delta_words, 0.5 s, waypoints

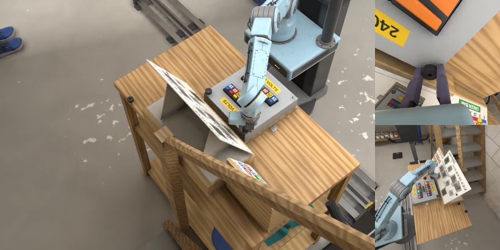R 135 1530 950, 0 100 0, 100 0 -9, 25. Base. Camera 1613, -5 84 54, 100 6 0

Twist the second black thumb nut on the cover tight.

R left 9 near 11 tipnear 1 cw 64 tipright 1 close 25 B500500500
